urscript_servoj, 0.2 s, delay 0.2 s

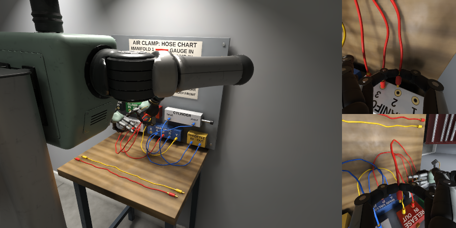R joints 91 41 -100 123 -51 -5 79, 447 -15 205, 9 50 -86, -1 87 50, 0, tips 0 -10 128, 23 78 145, 0 7 131, -23 78 145. L joints 80 48 -110 91 -41 0 43, 570 209 41, 17 -34 -93, 0 94 -34, 1, tips 0 11 129, 23 -96 134, 0 -8 131, -23 -97 134. Torso joints 865. Base. Camera -295 -495 604, 85 37 -37, 41 -91 3
servoj([1.5851, 0.7225, -1.7508, 2.1450, -0.8868, -0.0832, 1.3836]) # right
rq_move(255) # right
set_thumb([0.000, -0.010, 0.128]) # right
set_index([0.023, 0.078, 0.145]) # right
set_middle([0.000, 0.007, 0.131]) # right
set_ring([-0.023, 0.078, 0.145]) # right
servoj([1.3882, 0.8309, -1.9188, 1.5895, -0.7224, 0.0041, 0.7508]) # left
rq_move(254) # left
set_thumb([0.000, 0.011, 0.129]) # left
set_index([0.023, -0.096, 0.134]) # left
set_middle([0.000, -0.008, 0.131]) # left
set_ring([-0.023, -0.097, 0.134]) # left
set_torso([0.865])
set_base([0.000, 0.000, 0.0000])

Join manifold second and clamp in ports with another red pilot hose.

servoj([1.5853, 0.7250, -1.7505, 2.1484, -0.8874, -0.0837, 1.3845]) # right
set_thumb([0.000, 0.009, 0.113]) # right
set_middle([0.000, -0.024, 0.101]) # right
set_ring([-0.023, 0.077, 0.145]) # right
servoj([1.3903, 0.8291, -1.9179, 1.5851, -0.7249, 0.0077, 0.7503]) # left
rq_move(255) # left
set_thumb([0.000, 0.007, 0.127]) # left
set_middle([0.000, -0.001, 0.127]) # left
set_base([0.000, 0.000, 0.0001])
